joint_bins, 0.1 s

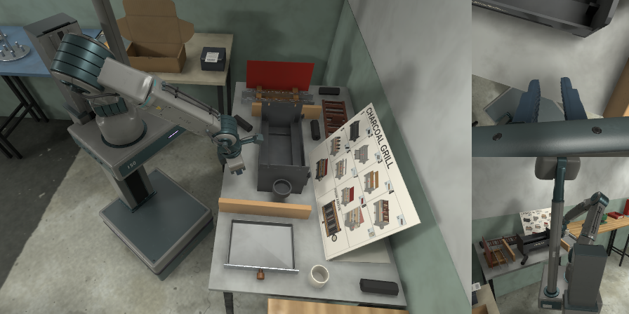R joints 31 41 55 119 -34 35 -13, 488 144 100, 1 25 -97, 82 -56 -14, 24. Torso joints 537. Base. Camera 855 -302 857, -41 49 -77, 77 64 0

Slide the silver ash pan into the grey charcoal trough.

141 140 136 116 126 142 98 56 128 128 128 128
